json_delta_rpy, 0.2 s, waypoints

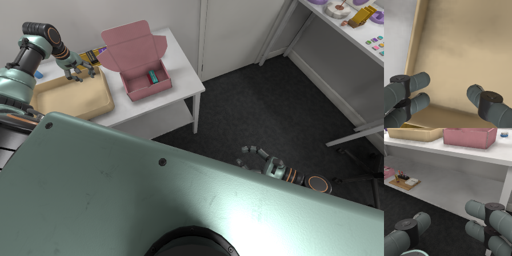R 278 -147 96, 24 91 -35, 97 -26 0, 35, tips 0 -26 146, 12 25 147, -12 25 147. L 436 676 117, 9 13 -99, -84 54 0, 37, tips 0 28 145, 12 -26 147, -12 -26 147. Base. Head 17 68. Camera 106 17 680, 36 11 -92, 29 -96 0

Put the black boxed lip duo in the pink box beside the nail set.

{"right": {"position": {"x": 2.9, "y": 4.0, "z": -0.9}, "rotation": {"roll": -0.2, "pitch": -0.3, "yaw": 0.2}, "thumb": {"thumb_x": 0.0, "thumb_y": -0.3, "thumb_z": 0.1}, "index": {"index_x": 0.0, "index_y": 0.1, "index_z": 0.1}, "middle": {"middle_x": 0.0, "middle_y": 0.1, "middle_z": 0.1}}, "left": {"position": {"x": 3.5, "y": 4.0, "z": -4.8}, "rotation": {"roll": 0.0, "pitch": 0.0, "yaw": -0.9}, "thumb": {"thumb_x": 0.0, "thumb_y": -1.7, "thumb_z": 0.0}, "index": {"index_x": 0.0, "index_y": 1.5, "index_z": 0.0}, "middle": {"middle_x": 0.0, "middle_y": 1.0, "middle_z": -0.1}}, "base": {"forward": 50.8, "left": 102.9, "turn_left": -3.2}}
